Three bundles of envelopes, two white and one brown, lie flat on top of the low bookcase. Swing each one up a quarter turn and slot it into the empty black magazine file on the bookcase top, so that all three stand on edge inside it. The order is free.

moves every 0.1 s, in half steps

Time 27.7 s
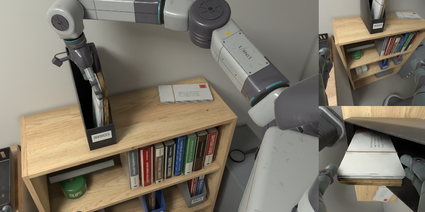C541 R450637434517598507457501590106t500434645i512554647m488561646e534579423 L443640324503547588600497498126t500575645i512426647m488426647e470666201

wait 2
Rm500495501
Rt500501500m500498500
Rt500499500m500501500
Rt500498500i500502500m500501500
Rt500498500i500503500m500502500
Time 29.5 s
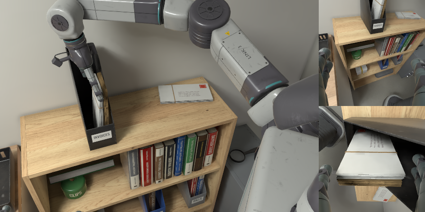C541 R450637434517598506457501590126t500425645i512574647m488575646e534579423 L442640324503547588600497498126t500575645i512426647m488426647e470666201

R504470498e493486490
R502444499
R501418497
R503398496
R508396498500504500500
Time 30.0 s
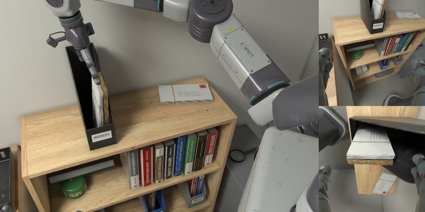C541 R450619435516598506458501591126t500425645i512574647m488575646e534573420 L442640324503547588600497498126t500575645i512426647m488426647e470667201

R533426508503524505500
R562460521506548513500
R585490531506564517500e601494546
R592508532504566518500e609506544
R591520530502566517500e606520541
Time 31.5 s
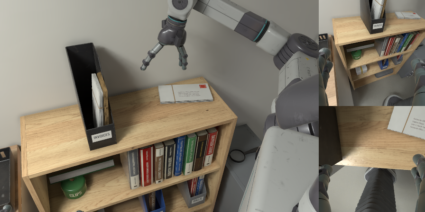C541 R509635458478598500592521534126t500425645i512574647m488575646e604609433 L443640324503547588600497498126t500575645i512426647m488426647e470667201

R578546530483562515500
R577546533480562514500
R577548533479564515500
R575546534476562514500
R573548535476560514500e539564453
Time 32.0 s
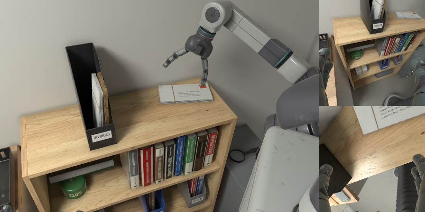C541 R528648467464593498590534475126t500425645i512574647m488575646e620630422 L443640324503547588600497498126t500575645i512426647m488426647e470667201

R572550536473560513500e532564453
R569550535472558512500e527556455
R569554539470560513500e523546457
R566554538469558513500e517540462
R564554542466556513500e512532470
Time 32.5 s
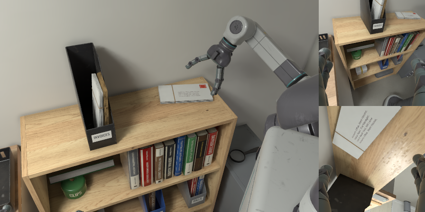C541 R545662477451587496559529425126t500425645i512574647m488575646e627643411 L443640324503547588600497498126t500575645i512426647m488426647e470666201

R560556544465556511500e504528478
R552560550465556511500e496522488
R541560551462554510500e489518496
R528554551464550509500e484510508
R516546546470542506500e480506514
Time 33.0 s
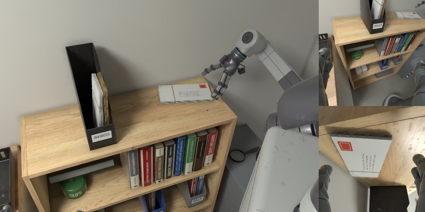C541 R556677491441581493515503401126t500425645i512574647m488575646e625649409 L443640324503547588600497498126t500575645i512426647m488426647e470667201

R507532532480528505500
R502518521488518504500
R500506509494510501500
hold
hold
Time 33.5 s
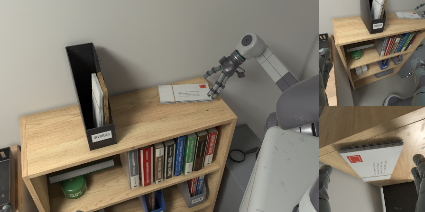C541 R556682495439579494503494400126t500425645i512574647m488575646e622649411 L442640324503547588600497498126t500575645i512426647m488426647e470667201

hold
hold
hold
R499496494
hold
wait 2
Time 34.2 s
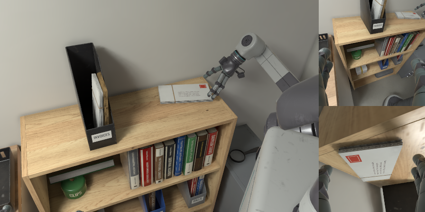C541 R556682495439579494503495400126t500425645i512574647m488575646e623649411 L443640324503547588600497498126t500575645i512426647m488426647e470667201

R499524498t500506500i500495500m500494500
R499546498t500512500i500489500m500488500
R501542497t500512500i500489500m500488500
R501516497t500510500i500490499m500490500e494512496
Rt500506502i500497501m500496501
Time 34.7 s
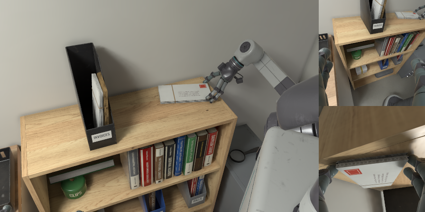C541 R556689495439579494503495400110t500435645i512564647m488561647e622651410 L443640324503547588600497498126t500575645i512426647m488426647e470667201

Rt500520504i500485504m500487503
Rt500534503i500474504m500477503
Rt500536501i500471503m500476502
R500504496t500537498i500467501m500475499
Rt500537498m500474499
Ri500466501
R500498496
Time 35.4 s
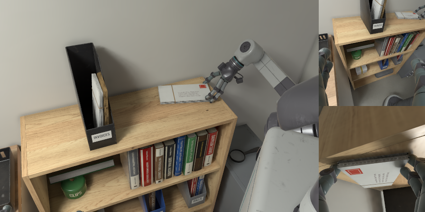C541 R556688495438579494504495400103t500439647i512563647m488556649e621651410 L443640324503547588600497498126t500575645i512426647m488426647e470667201

R500490496501500497500t500535499i500468501
R497468495503500492500t500533499i500469501m500476500
R494440496502500486500t500532499i500471501m500477499
R489414496501500479500t500530500m500478500e503454528
R482396496503500474500t500529500i500473502m500480500e496444536
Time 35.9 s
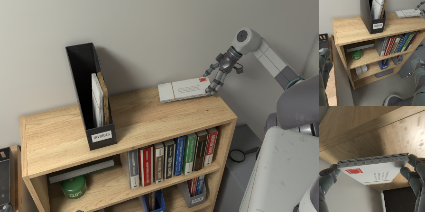C541 R555679495446584495503496400103t500439646i512563647m488556648e623645413 L443640324503547588600497498126t500575645i512426647m488426647e470667201

R472390494503500470500t500527500i500474502m500481500e488432544
R465388493503498465500t500525501i500476502m500483500e477420552
R456394493504498460500t500524501m500484500e462414557
R447396493504500455500t500523501i500477502
R437406491504500451500i500478502m500485500
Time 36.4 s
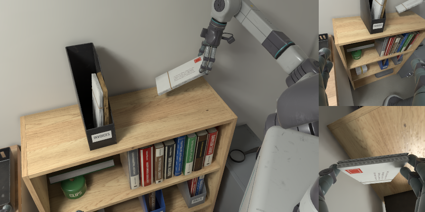C541 R546653494476597498502498400104t500439646i512563647m488556648e616625426 L443640324503547588600497498126t500575645i512426647m488426647e470666201

R434414488504500446500t500522501
R432428480505500448500i500479502m500486500
R435438468506500454500t500521501m500486501
R438446448504500467500
R444454429503500479500t500520501m500487501
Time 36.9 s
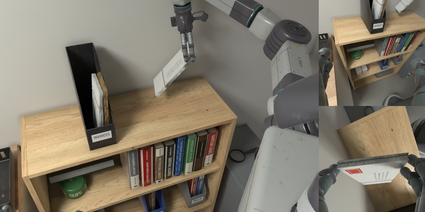C541 R529635488518598502502501400104t500439646i512563647m488556648e595599436 L442640324503547588600497498126t500575645i512426647m488426647e470666201

R451460411e474466502
R452462399502498499500e487464497
R453462394503496501500e491464496
R455464393504496500500e489468496
R453464394504494500500e480464496
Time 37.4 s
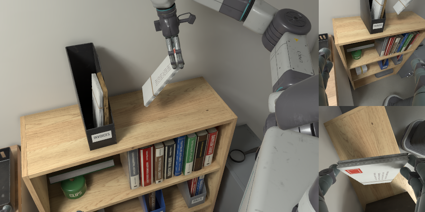C541 R515626461523597506505505400104t500439646i512563647m488556648e591591435 L443640324503547588600497498126t500575645i512426647m488426647e470667201

R453464392505492502500e478462496
R454466391507492501500
R454464391507492501500
R453464394507492501500
R452464394507490501500
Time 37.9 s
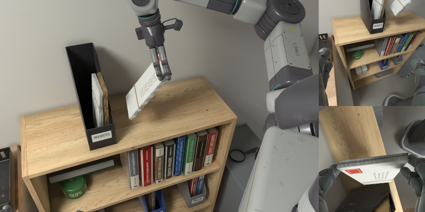C541 R504618437522597513511511401104t500439646i512563647m488556648e583581434 L442640324503547588600497498126t500575645i512426647m488426647e470666201

R450466395507492501500e444442481
R449466398507492501500e438438475
R444464396507492501500e431438470
R443466399507490501500e424444464
R437468402507490501500t500521501i500476501m500486500e420446457
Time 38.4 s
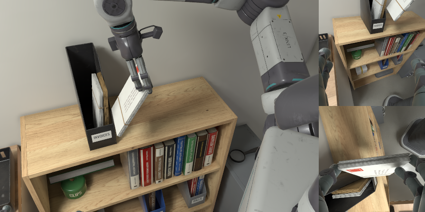C541 R488609409521595523520519404098t500440646i512565646m488545649e566566427 L442640324503547588600497498126t500575645i512426647m488426647e470666201

R435468405508492503500t500518500i500478502m500495499e418450452
R429468408506492504500t500512501i500481502m500502499e415454446
R430470414506492504500t500508500i500484502m500507499e418460443
R435474423505494502500t500504500i500485502m500509499e421468441
R442478437505494502500t500503500i500487502m500509499e433478446
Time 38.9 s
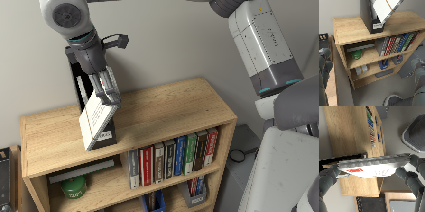C541 R470603387518594530526525407101t500439645i512565646m488549647e545554413 L442640323503547588600497498126t500575645i512426647m488426647e470666201

R459484458t500503501i500490502m500507500
R476488474t500503501i500491502m500506500
R490494489t500503501i500492502
Ri500493501
Rt500505501i500491502
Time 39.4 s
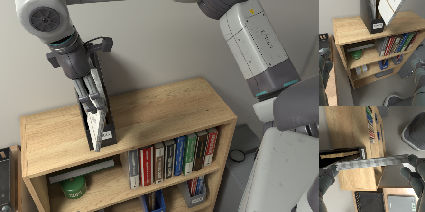C541 R464601382518593531527526407106t500437645i512564646m488556647e538553407 L442640323503547588600497498126t500575645i512426647m488426647e470667201

Rt500509501i500489501m500497500
Rt500514502i500486502m500494501
Rt500517502i500483502m500491501
R504496500t500515501m500494500
R505498502t500512501i500484502m500497500
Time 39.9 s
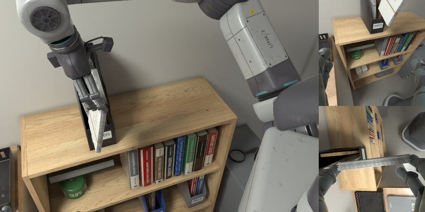C541 R464601382517593531527526407100t500440646i512565646m488549648e538553407 L442640323503547588600497498126t500575645i512426647m488426647e470667201

R505498502t500509501i500485503m500501500
Rt500506501i500487503m500505500
Rt500504500i500489502m500506499
Rt500503500i500490502m500506499
Rt500503500i500491501
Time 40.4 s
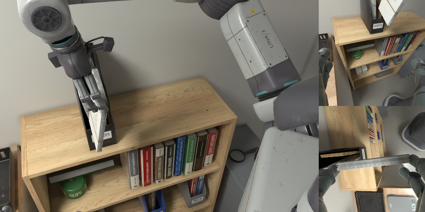C541 R465601383517593531527526407104t500438645i512565646m488554647e539553407 L442640323503547588600497498126t500575645i512426647m488426647e470667201

Rt500503501i500492502m500503500
R497496499502500499500t500503501i500493501m500503500
R484496499503500496500i500492501m500501500
R466494499504502491500t500508501i500490502m500498500
R442492500506502486500t500512501i500487502m500494500
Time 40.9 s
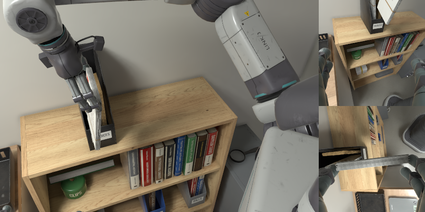C541 R460601383522592533527526407105t500437645i512564646m488555647e534553404 L443640324503547588600497498126t500575645i512426647m488426647e470667201

R428490507508502485500t500516501i500484502m500492500
R436492523506502490500t500514501
R452492542504502494500t500511501i500486502m500498500e458512465
R472494556t500507501i500487502m500503500e479510484
R488494560t500505501i500489502m500505500
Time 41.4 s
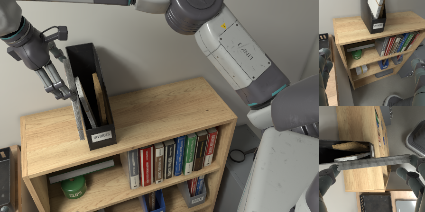C541 R446599390530589535528527408101t500439645i512565646m488549647e520556394 L442640323503547588600497498126t500575645i512426647m488426647e470666201

R505498551t500504501i500490502m500505500
R519496538t500503501i500491502m500504500
R530498523501498502500i500492502m500503500
R531500522t500503501m500503500
R522504531500500500500t500505501i500491502m500501500
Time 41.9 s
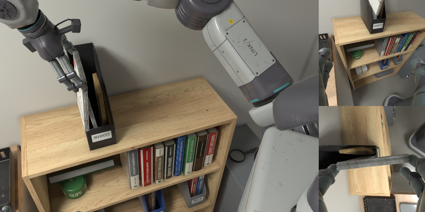C541 R450600400529589536529528408106t500437645i512564646m488556647e525556399 L442640323503547588600497498126t500575645i512426647m488426647e470666201

R507512546497500499500t500509501i500488502m500497500
R490520561496500500500t500513501i500485502m500494500
R480526572494500501500t500517501i500482502m500491500
R479530571493500499500t500515501i500483502m500494500
R483536564493500499500t500511501i500485502m500499500
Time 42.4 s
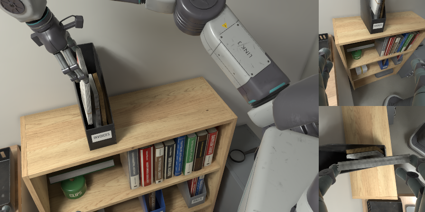C541 R447607417530590531529522407100t500440645i512565646m488548647e524561404 L442640324503547588600497498126t500575645i512426647m488426647e470666201

R488548553491500500500t500507501i500487502m500504500
R494556541488500499500t500505501i500489502m500505500
R497562535486500498500t500504501i500490502m500505500
R497564530486498498500t500503501i500491502m500504500
R497564526488498499500i500492502m500504500
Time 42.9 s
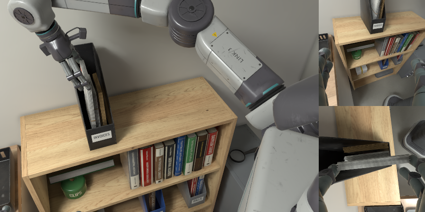C541 R444623427531593520529511405104t500438645i512564646m488554647e521571409 L442640324503547588600497498126t500575645i512426647m488426647e470666201

R496560524488500499500t500503500i500493501
R497558521490500498500t500506501i500490502m500501500
R499552516491500500500t500509501i500487502m500497500
R503544510t500514501i500484502m500493500
R507532505496500502500t500516501i500483502m500492500
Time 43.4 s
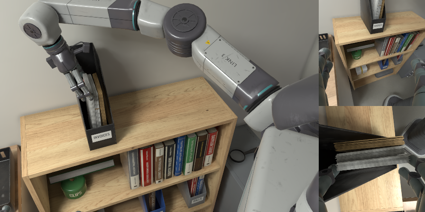C541 R443637431532594513529504404102t500439645i512564646m488552647e519580412 L442640324503547588600497498126t500575645i512426647m488426647e470666201

R513518504496498506500t500514501i500484502m500495500
R516508505497500508500t500510501i500486502m500500501
R517504503496500506500t500507501i500488502m500504500
R512504501497500504500t500505501i500490502m500505500e510496506
R507502501499500503500t500504501i500491502m500505499
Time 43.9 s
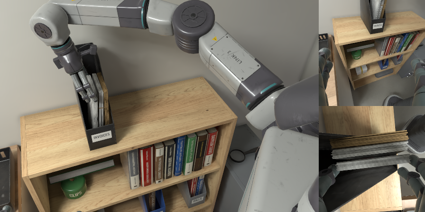C541 R446639432527596511529503404103t500438645i512564646m488552648e524579416 L443640324503547588600497498126t500575645i512426647m488426647e470666201

Rt500504501m500504499
Rt500503501i500492502
Ri500493501m500502500
Rt500502501i500496501m500501500
Rt500501500i500499500m500499500
Rt500499500i500501500m500499500
Rt500499500i500502500m500501500
Rt500498500i500502500m500502500
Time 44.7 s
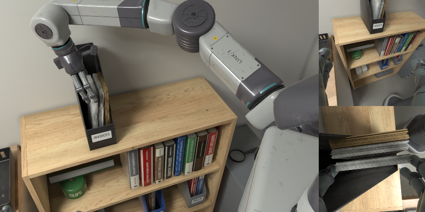C541 R446639432527596511529503404108t500436645i512566646m488555647e525579416 L442640324503547588600497498126t500575645i512426647m488426647e470666201

Rt500497500i500503500m500503500
Rt500494500i500506500m500511500
Rt500492501i500507501m500516500
Rt500492500m500514499
Rt500495500
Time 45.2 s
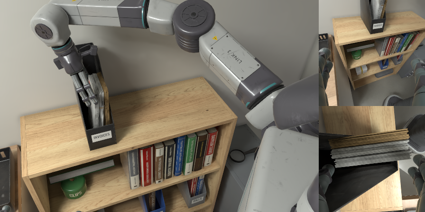C541 R446639432527596511529503404126t500427645i512575646m488571647e525579416 L442640324503547588600497498126t500575645i512426647m488426647e470666201

Rm500503500
hold
hold
hold
R504494498
R504482498
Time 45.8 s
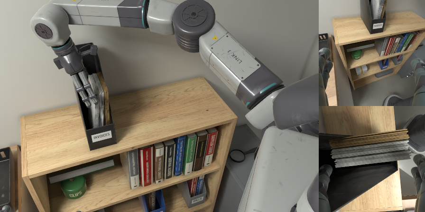C541 R446639432527596511529503404126t500425645i512575646m488574647e525579416 L442640324503547588600497498126t500575645i512426647m488426647e470666201

R504464498
R502436499
R503412496
R503396496
R510398493501500502500
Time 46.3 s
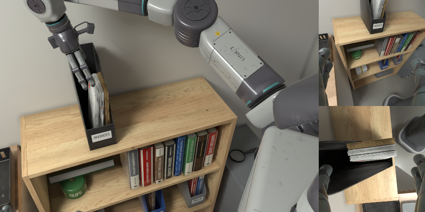C541 R446619432526596511529503404126t500425645i512575646m488574647e524573413 L442640324503547588600497498126t500575645i512426647m488426647e470666201

R524406486504500504500
R540424478508500512500
R551446472512500519500
R555462470514500524500e590462529
R553470471515500526500
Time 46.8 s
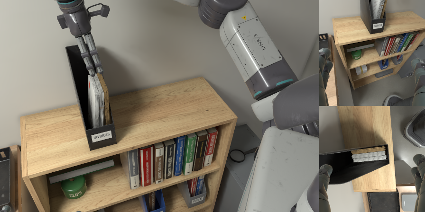C541 R456604426512597521528516405126t500425645i512575646m488574647e540563417 L443640324503547588600497498126t500575645i512426647m488426647e470666201

R545478473513500522500
R529484479510500515500
R515490486504500509500
R505494493
hold
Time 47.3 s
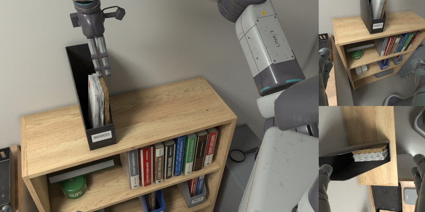C541 R461602423502596526526525407126t500425645i512575646m488574647e552560420 L442640324503547588600497498126t500575645i512426647m488426647e470667201

hold
hold
hold
hold
R504496498
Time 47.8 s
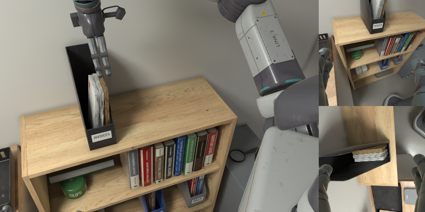C541 R461602423502597526526525407126t500425645i512575646m488574647e552560420 L442640324503547588600497498126t500575645i512426647m488426647e470667201

hold
hold
R504498498
hold
hold
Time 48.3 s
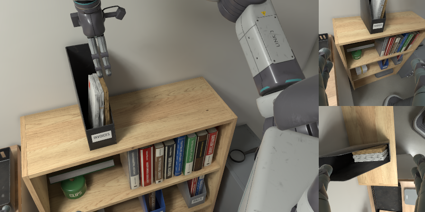C541 R461602423502597526526525407126t500425645i512575646m488574647e552560420 L442640324503547588600497498126t500575645i512426647m488426647e470667201

done
